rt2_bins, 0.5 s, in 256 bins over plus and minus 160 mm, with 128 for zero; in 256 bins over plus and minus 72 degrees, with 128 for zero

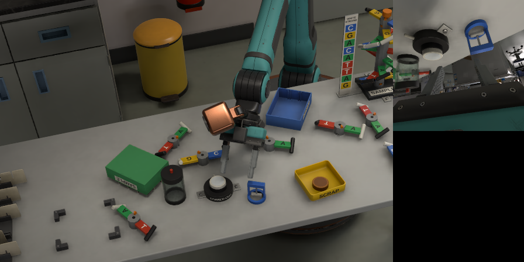R 810 -112 83, 70 -10 -70, 14 99 0, 63. Camera 1972 111 1253, -73 -20 -65, -19 98 -9

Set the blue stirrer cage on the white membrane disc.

0 128 151 124 127 123 132 109
